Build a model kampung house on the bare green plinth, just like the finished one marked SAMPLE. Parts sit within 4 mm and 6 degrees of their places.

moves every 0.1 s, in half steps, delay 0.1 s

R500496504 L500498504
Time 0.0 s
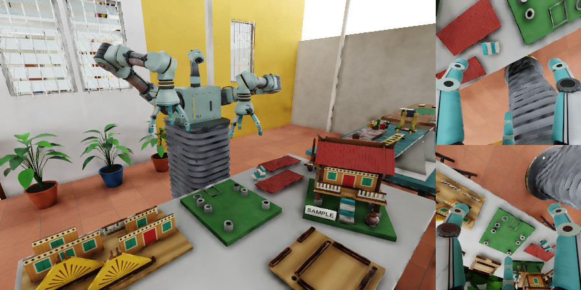C519 R450553463500600500578500562142t500418647i571541647m429541647e386485492 L529571502500600500422500437142t500582647i571459647m429459647e573520557

R500492504 L500494504
R500482504e504486497 L500482504e498486498
R502466502e507468495 L500466502e498470498
R502450502e506452497 L500450502e498454498
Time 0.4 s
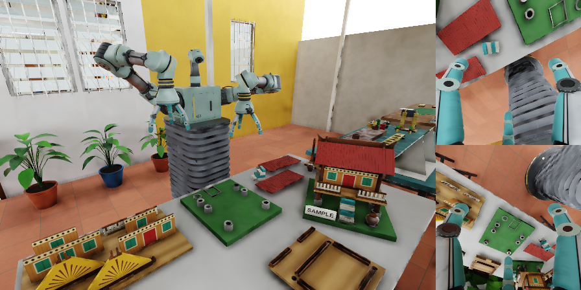C519 R449552463500600500578500562142t500418647i571541647m429541647e386484493 L529570502500600500422500437142t500582647i571459647m429459647e573519557

R500438504e506446499 L502440504e498446500
R500438504e506446501 L502440504e498446500
R500444504e506450499 L502444504e498450498
R500450504e507454495 L500450502e498454498
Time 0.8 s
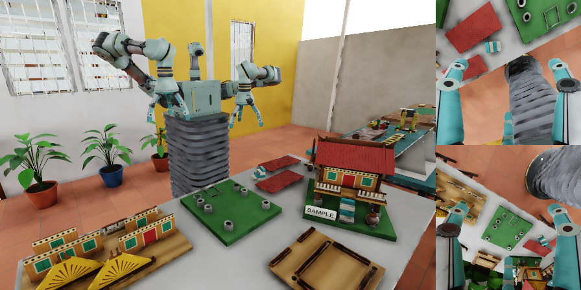C519 R450541463500600500578500562142t500418647i571541647m429541647e386475493 L529559502500600500422500437142t500582647i571459647m429459647e573509557

R500452502e505454495 L500452502e498456498
R500450502e505452495 L500450502e498454498
R502450504e507450495 L500450504e500454498
R502448504e506450497 L500448504e498452498
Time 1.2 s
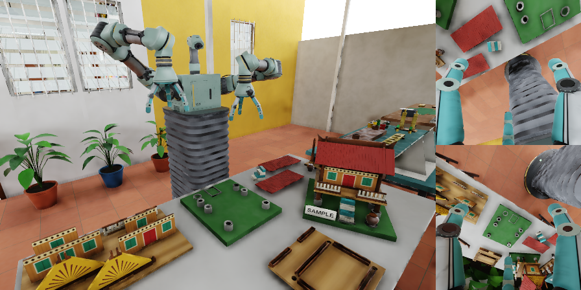C519 R449532463500600500578500562142t500418647i571541647m429541647e386466493 L529550502500600500422500437142t500582647i571459647m429459647e573500557

R502450504e504452497 L500452504e498454498
R500456504e505456493 L500458504e500460498
R500470504e503466490 L500470504e502470496
hold
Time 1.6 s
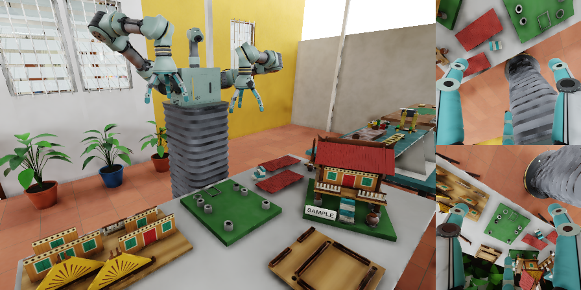C519 R450524463500600500578500562142t500418647i571541647m429541647e386457493 L529542502500600500422500437142t500582647i571459647m429459647e573492557

hold
hold
hold
hold
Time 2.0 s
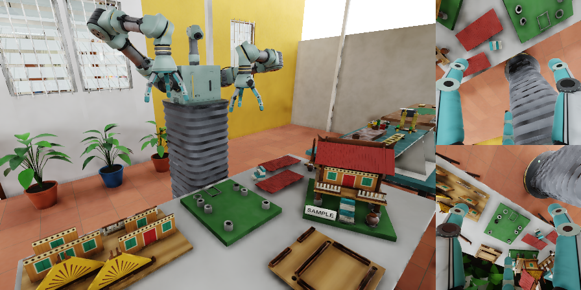C519 R450523463500600500578500562142t500418647i571541647m429541647e386455492 L529541502500600500422500437142t500582647i571459647m429459647e573490557

hold
B502499499
B508494494
B517486487
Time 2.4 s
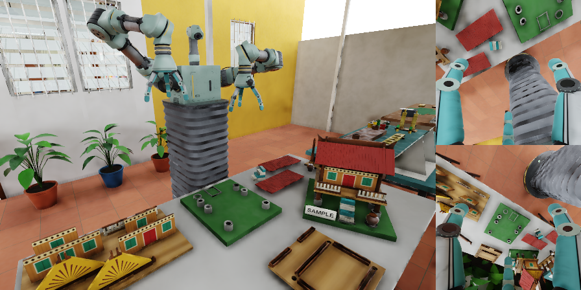C519 R449523463500600500578500562142t500418647i571541647m429541647e386455492 L529541502500600500422500438142t500582647i571459647m429459647e573490556

B527478480
B536471473
B542465468
B546461465
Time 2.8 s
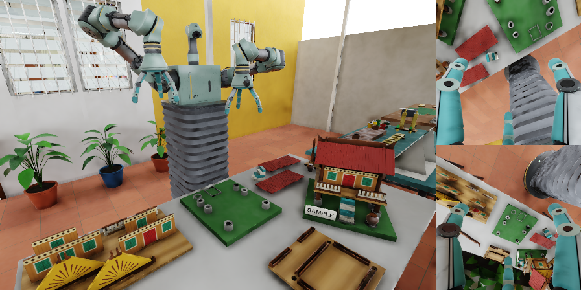C519 R441523448500600500582500557142t500418647i571541647m429541647e381455483 L523541482500600500418500443142t500582647i571459647m429459647e571490537

B548460464
B548460463
B544463466
B539468470
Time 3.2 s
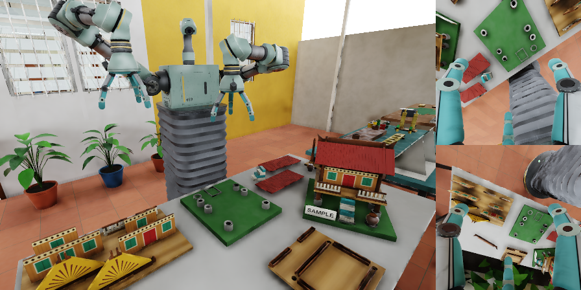C519 R424523424500600500588500548142t500418647i571541647m429541647e368455467 L510541450500600500412500452142t500582647i571459647m429459647e563490501

B532474476
B523481482
B512490490
hold
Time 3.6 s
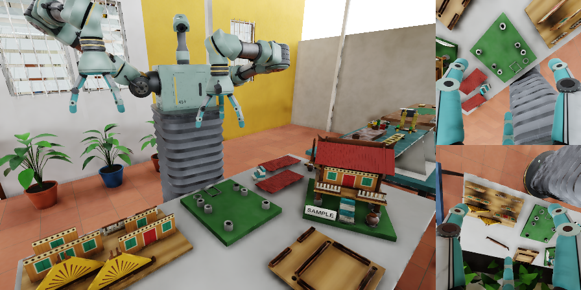C519 R413524411500600501591499542142t500418647i571541647m429541647e359455457 L500542431500600501410500457142t500582647i571459647m429459647e557489476

hold
hold
hold
hold
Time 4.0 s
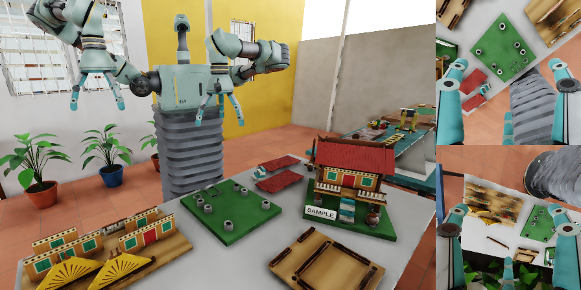C519 R414522414500600500591500542142t500418647i571541647m429541647e358454456 L500541433500600500409500458142t500582647i571459647m429459647e556489475

hold
hold
hold
hold
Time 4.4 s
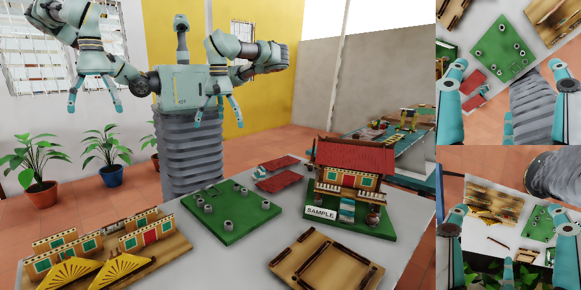C519 R413523411500600501591500542142t500418647i571541647m429541647e358455456 L499541431500600501409500458142t500582647i571459647m429459647e555490474

hold
hold
Rt500504500i497498500m503498500 L513504510t500496500i496502500m504502500
Rt500512500i490494500m510494500 L528510519t500488500i489506500m511506500
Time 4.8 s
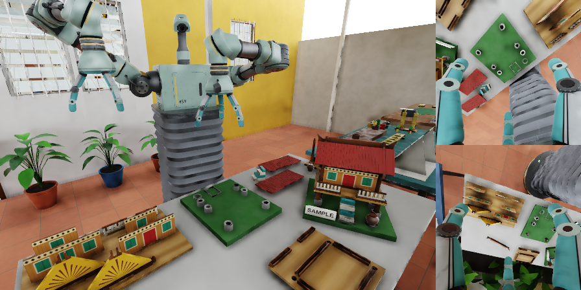C519 R413523412500600500591500542142t500418647i571541647m429541647e358455456 L500541432500600500409500458142t500582647i571459647m429459647e556490474

Rt500512500i490494500m510494500 L552518538t500488500i490506500m510506500
Rt500509499i491495499m509495499 L572524553t500490500i491506500m509505500
Rt500506500i491495500m509495500 L589530565t500494500i491506500m509506500
Rt500505500i490495500m510495500 L596534570500502500500t500495500i490505500m510506500
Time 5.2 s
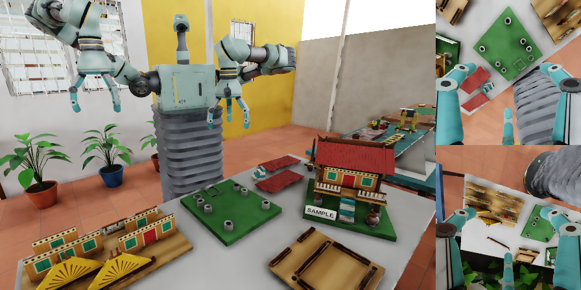C519 R413523412500600500591500542118t500432647i558533647m442533647e358455456 L510545438500600500409500458119t500567647i558467647m442466647e564492479

Rt500505500i490494500m510494500 L598536570t500495500i490505500m509505500
Rt500507500i490494500m510494500 L596536570t500494500i490505500m510505500
Rt500508500i490494500m510494500 L597536568t500492500i490506500m510506500
Rt500508500i490494500m510494500 L598536570t500492500i490506500m510506500
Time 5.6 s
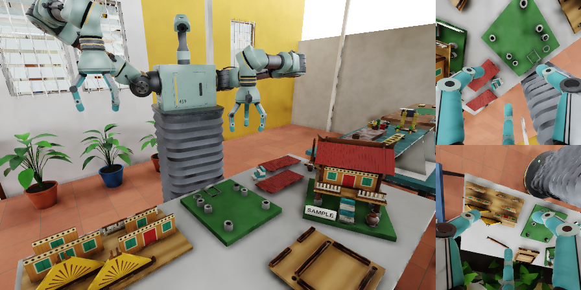C519 R413523412500600500591500542095t500440647i546527647m454527647e358455456 L528552451500600500409500459095t500560647i546473647m454473647e580496494

Rt500508500i490494500m510494500 L598536570500502500500t500491500i490506500m510506500e563536600
Rt500508500i490494500m510494500 L598536572t500492500i490506500m510506500e556532605
Rt500509500i489494500m511494500 L598538572t500492500i491505500m509505500
Rt500511500i489494500m511494500 L598536570t500489500i495503500m505503500
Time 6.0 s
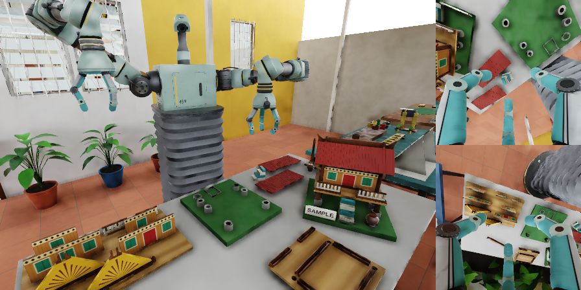C519 R413523412500600500591500542069t500450647i534520647m466520647e358455456 L546559463500600500409500459069t500549647i534480647m466480647e592502513

Rt500512500i489494500m511494500 L599536568t500488500i497502500m503502500
Rt500512500i494496500m506496500 L597536568t500495499i498501499m502501499
Rt500512500i495497500m505497500 L596536570500502500500t500495498i491505497m509505497
Rt500513500i496498500m504498500 L596536570t500496500i499500500m501500500
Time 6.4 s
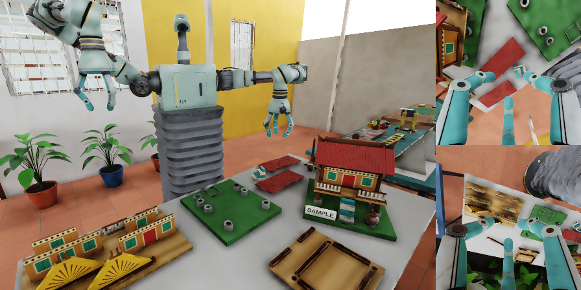C519 R413523412500600500591500542042t500465647i523513647m477513647e358455456 L564567476500600500409500459055t500539646i529483646m470483646e599506535

Rt500503499i495497498m505497498 L598536570t500495499i496502499m504502499
Rt500509497i486492494m514492494 L597536568t500490498i491505497m509505497
Rt500503499i497498499m503498499 L596536570t500499501i503499501m497499501
Rt500509498i493496497m507496497 L597536568500502498500i506497502m494497502
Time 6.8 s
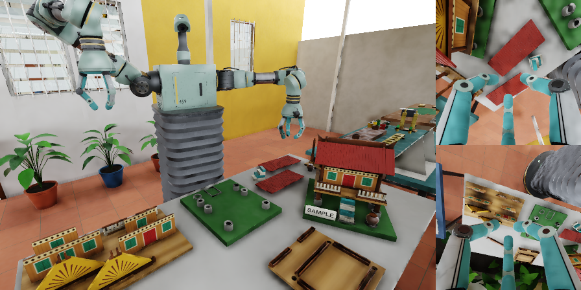C519 R414523412500600500591500542021t500476645i513508644m487508644e358455456 L583574488499600500408499460037t500530645i522487644m478487644e600510555

Rt500499502i507504503m493504503 L596536570
Rt500499502 L597536568
L594538570t500501500
L595540568
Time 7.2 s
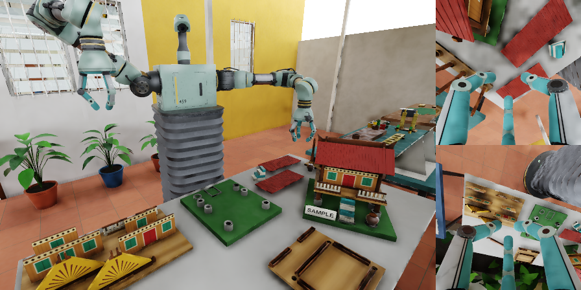C519 R414523412500600500591500542027t500477647i518510646m482510646e358455456 L601581501499600500408499461051t500533647i529483647m471483647e598513570

L589552563
L580566556
L565586546500502498500
L550596538
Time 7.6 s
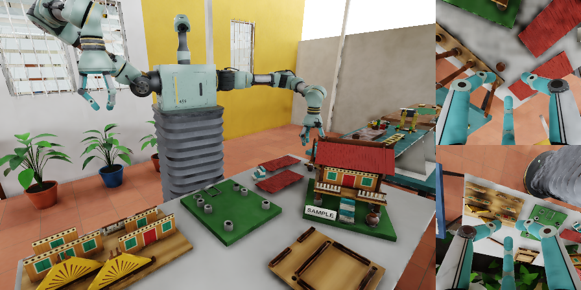C519 R414523412500600500591500542029t500477647i519511647m481511647e358455455 L617592512499600500408499461051t500534647i529483647m471483647e596515577

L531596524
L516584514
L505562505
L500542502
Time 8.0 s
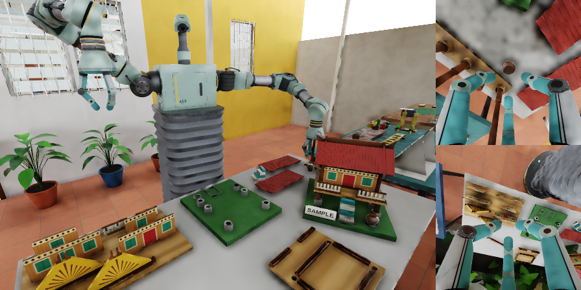C519 R414523412500600500591500542029t500477647i520511647m480511647e358455455 L623610516500600500408500462051t500534647i529483647m471483647e597518574

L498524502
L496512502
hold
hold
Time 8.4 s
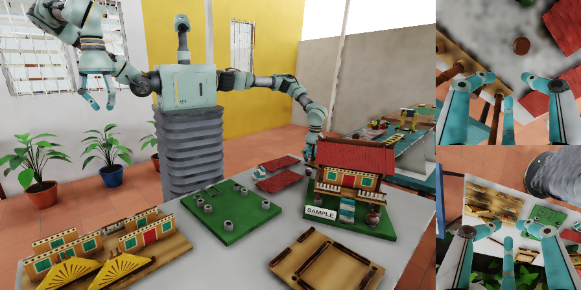C519 R414523412500600500591500542029t500477647i520511647m480511647e358455456 L623615516500600500408500462051t500534647i529483647m471483647e597519572

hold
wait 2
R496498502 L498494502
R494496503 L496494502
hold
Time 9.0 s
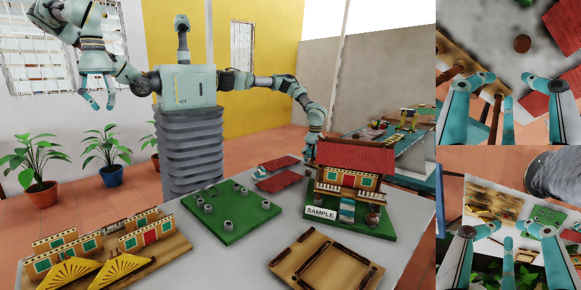C519 R414523412500600500591500542029t500477647i520511647m480511647e358455456 L623614516500600500408500462051t500534647i529483647m471483647e597519572

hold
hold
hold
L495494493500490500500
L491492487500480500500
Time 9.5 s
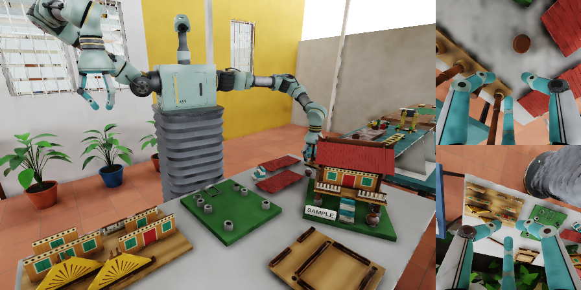C519 R413523412500600500591500542029t500477647i520511647m480511647e358455456 L623614516500600500408500461051t500534647i529483647m471483647e597519572

L486490478500470500500e507496479
L483488476500462500500
L481488472500458500500
L481488474500458500500
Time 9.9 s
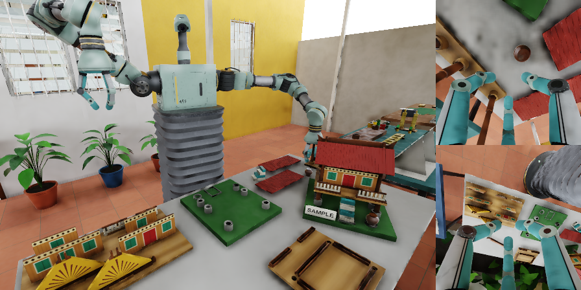C519 R413523412500600500591500542029t500477647i520511647m480511647e358455456 L621613512500600500417500444051t500534647i529483647m471483647e598519570

L483488472500458500500
L483488472500458500500
R498498502 L481488472500458500500
L481490472500458500500
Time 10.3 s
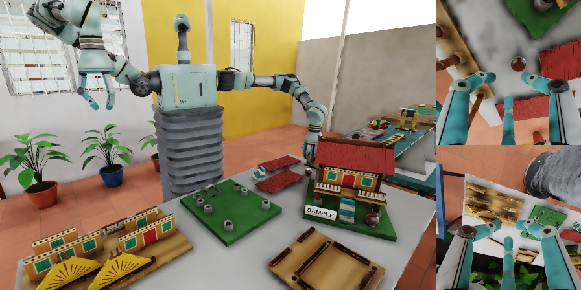C519 R413523412500600500591500542029t500477647i520511647m480511647e358455456 L618611507500600500436500424051t500534647i529483647m471483647e598519567

L481492472500460500500
L485498474500462500500
L488510482500472500500
L493520491500484500500
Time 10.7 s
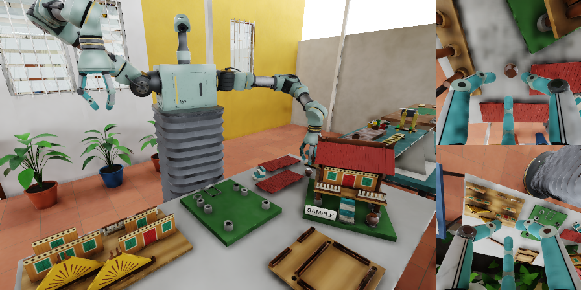C519 R413523412500600500591500542029t500477647i520511647m480511647e358455456 L615611502500600500457500410051t500534647i529483647m471483647e599520563

L496518498500494500500
L498510500500498500500
L498502502
L498500502
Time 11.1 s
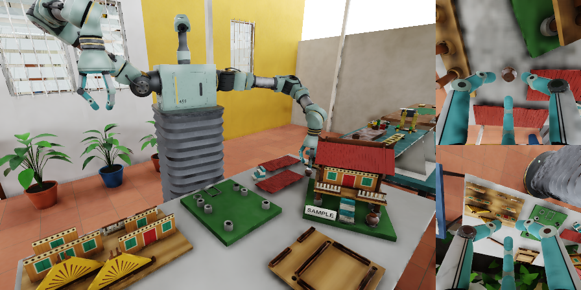C519 R413523412500600500591500542029t500477647i520511647m480511647e358455456 L615614501500600500461500408051t500534647i529483647m471483647e599521561

hold
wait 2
L496508502
L496520502
L496538502
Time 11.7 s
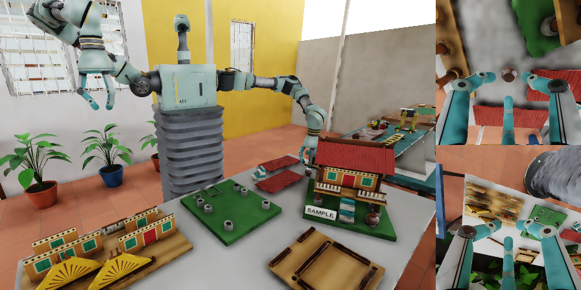C519 R413523412500600500591500542029t500477647i520511647m480511647e358455456 L615615501500600500461500408051t500534647i529483647m471483647e599521561

L498546502
L498544502
L498534502
L498520502
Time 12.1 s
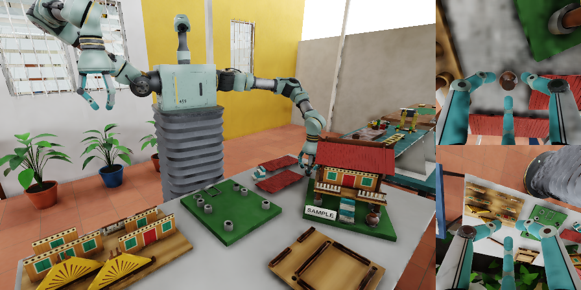C519 R413523412500600500591500542029t500477647i520511647m480511647e358455456 L614623501500600500461500408051t500534647i529483647m471483647e599525558

hold
hold
Lt500495500i496502500m504502500
Lt500494500i495503500m505503500
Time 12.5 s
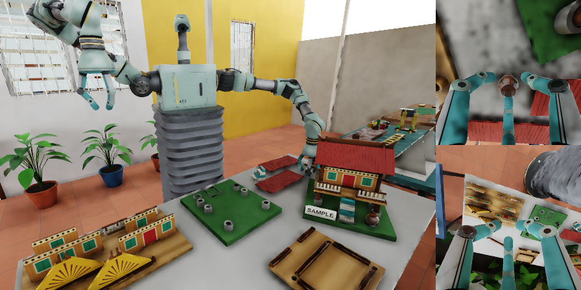C519 R413523412500600500591500542029t500477647i520511647m480511647e358455456 L614626501500600500461500408051t500534647i529483647m471483647e599526557

Lt500494500
Lt500494500i495503500m505503500
Lt500494500i495503500m505503500
Lt500494500i495503500m505503500
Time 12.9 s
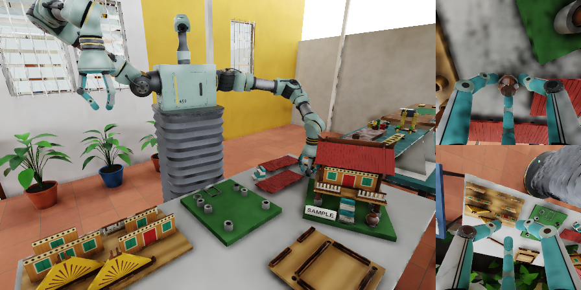C519 R413523412500600500591500542029t500477647i520511647m480511647e358455456 L614626501500600500461500408039t500527647i524486647m476486647e599526557

Lt500494500i495503500m505503500
Lt500497498i496502498m504502498
Lt500494497i492505496m508504496
Lt500491496i488507494m512507494
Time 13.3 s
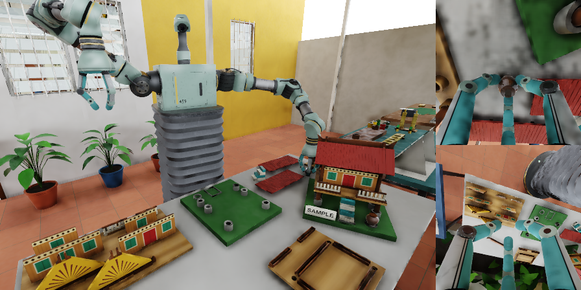C519 R413523412500600500591500542029t500477647i520511647m480511647e358455456 L614626501500600500461500408032t500523647i521488647m479488647e599526557

L498494502
L498480500t500491496
L498460500
L498430500
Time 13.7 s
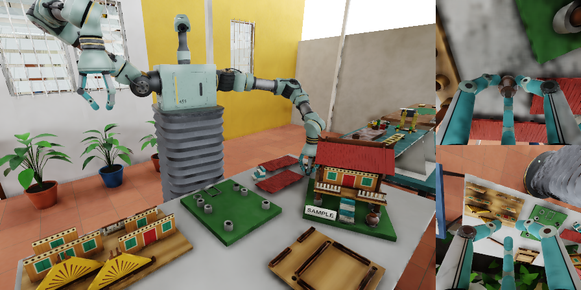C519 R413523412500600500591500542029t500477647i520511647m480511647e358455456 L614624501500600500461500408030t500522646i520488647m479488646e599526557

L492404499
L479388493
L459388487
L432408478
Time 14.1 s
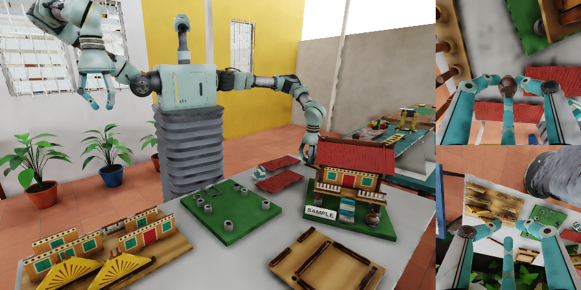C519 R413523412500600500591500542029t500477647i520511647m480511647e358455456 L612607500500600500461500408030t500522646i520488647m479488646e599520562

L411432467e504482484
L392464461e506488464
L384486456500500500500
L378502455
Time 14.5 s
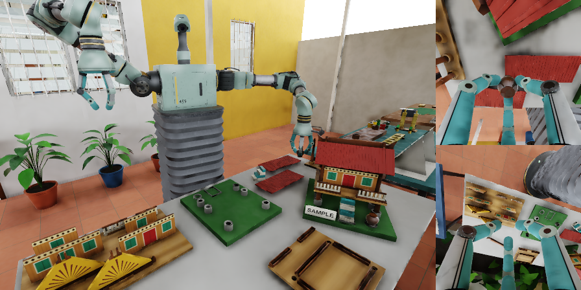C519 R413523412500600500591500542029t500477647i520511647m480511647e358455456 L596596494500600500461500408030t500522646i520488647m479488646e599516562

L378506455
L378508455
L378508455
L378508455
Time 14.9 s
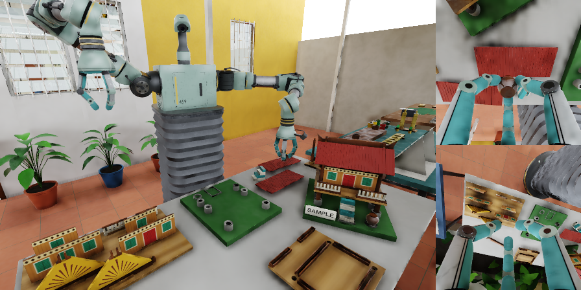C519 R413523412500600500591500542029t500477647i520511647m480511647e358455456 L574598485500600500461500408030t500522646i520488647m479488646e600518549

L380508458
L380508458
L380508458
L378508455e458522376
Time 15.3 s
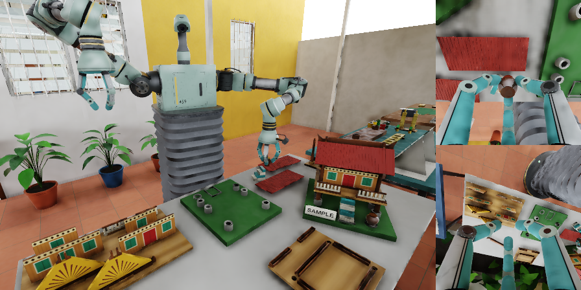C519 R413523412500600500591500542029t500477647i520511647m480511647e358455456 L551600477500600500461500408030t500522646i520488647m479488646e598523530

L378508455e448526377
L380508456e438528380
L380510458
L380510458
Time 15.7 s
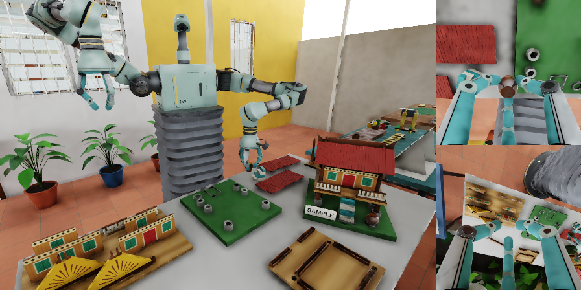C519 R413523412500600500591500542029t500477647i520511647m480511647e358455456 L529602468500600500461500408030t500522646i520488647m479488646e589527507

L380508458
L382508458
L382508458
L382508456
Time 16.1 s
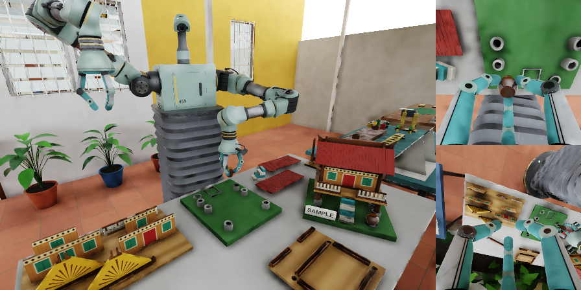C519 R413523412500600500591500542029t500477647i520511647m480511647e358455456 L507604460500600500461500408030t500522646i520488647m479488646e573533488

L382508458
L384510458
L392516461
L413530470
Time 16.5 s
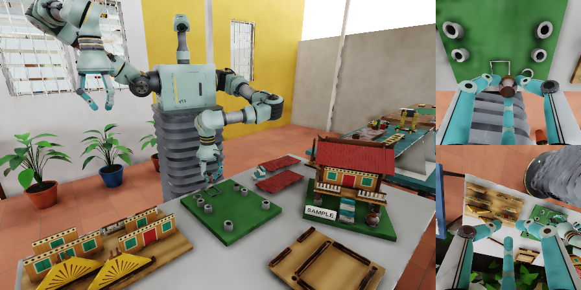C519 R413523412500600500591500542029t500477647i520511647m480511647e358455456 L485606451500600501461501408030t500522646i520488647m479488646e554537473

L440544481
L469548492
L488540497
L498528500
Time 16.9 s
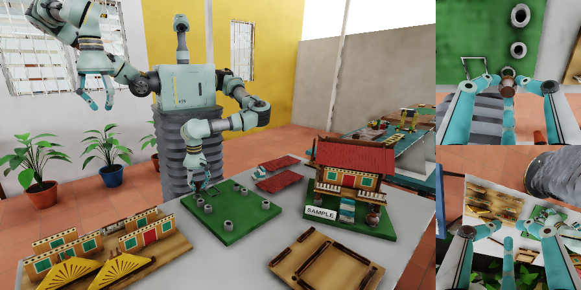C519 R413523412500600500591500542029t500477647i520511647m480511647e358455456 L474614447500600501461501408030t500522646i520488647m479488646e540542469

L502514502
hold
hold
L500498502
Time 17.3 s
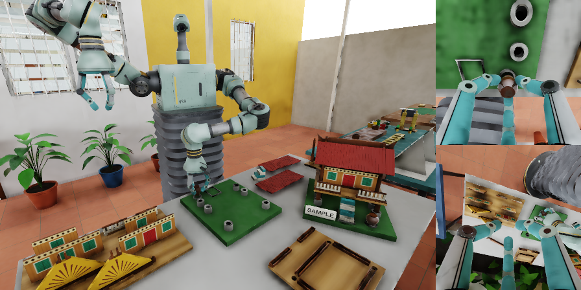C519 R413523412500600500591500542029t500477647i520511647m480511647e358455456 L474617447500600500461500408030t500522646i520488647m479488646e539545469

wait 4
L502498504
L503498504
Lt500493498
hold
